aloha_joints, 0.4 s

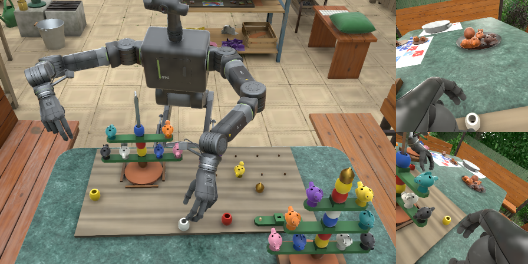R joints 95 62 -61 89 99 -66 -3, 596 -293 185, 6 24 -97, 85 50 17, 45, tips 15 17 124, 24 76 125, 6 77 125, -10 40 66, -22 39 60. L joints 105 26 -95 53 76 -45 65, 794 177 97, 20 -42 -88, -93 -37 -3, 52, tips 15 -13 124, 23 -80 125, 6 -80 126, -10 -40 66, -21 -39 60. Torso joints 156. Base. Camera 1520 296 999, -77 -10 -63, -14 99 2
[1.830, 0.458, -1.653, 0.920, 1.333, -0.786, 1.131, 0.54, 0.015, -0.013, 0.124, 0.023, -0.080, 0.125, 0.006, -0.080, 0.126, -0.010, -0.040, 0.066, -0.021, -0.039, 0.060, 1.653, 1.079, -1.061, 1.548, 1.723, -1.160, -0.050, 0.46, 0.015, 0.017, 0.124, 0.024, 0.076, 0.125, 0.006, 0.077, 0.125, -0.010, 0.040, 0.066, -0.022, 0.039, 0.060, 0.156, 0.000, 0.000, 0.000]

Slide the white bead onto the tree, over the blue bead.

[1.794, 0.484, -1.659, 0.947, 1.283, -0.763, 1.246, 0.54, 0.015, -0.014, 0.124, 0.023, -0.081, 0.125, 0.006, -0.080, 0.126, -0.010, -0.040, 0.066, -0.021, -0.039, 0.060, 1.653, 1.078, -1.061, 1.548, 1.723, -1.161, -0.050, 0.46, 0.015, 0.017, 0.124, 0.024, 0.076, 0.125, 0.006, 0.077, 0.125, -0.010, 0.040, 0.066, -0.021, 0.039, 0.060, 0.156, 0.000, 0.000, 0.000]
